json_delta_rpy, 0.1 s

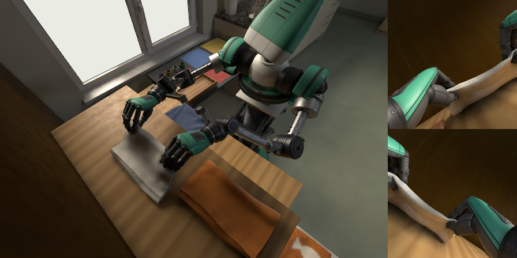R 741 -138 468, 82 18 -54, 54 10 84, 0, tips 16 36 125, 22 52 126, 3 50 127, -13 47 122, -28 49 110. L 742 40 473, 83 -17 -54, -53 9 -84, 2, tips 15 -36 125, 21 -54 127, 5 -52 127, -12 -45 121, -27 -49 110. Base. Camera 830 275 949, -39 -44 -81, -69 72 -6

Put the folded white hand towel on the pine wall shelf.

{"right": {"position": {"x": -4.7, "y": 0.4, "z": -3.0}}, "left": {"position": {"x": -5.2, "y": 0.2, "z": -2.1}, "grip": 0.00}}
